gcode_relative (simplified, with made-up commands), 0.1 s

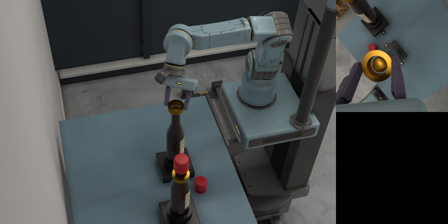R 523 318 330, 29 49 -82, 86 -50 1, 50. Base. Camera 799 1409 1506, -17 -66 -74, -97 24 0

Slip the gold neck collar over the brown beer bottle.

G91 G1 X0.2 Y-0.1 Z-12.8 A0.0 B0.0 C0.0 S41.1
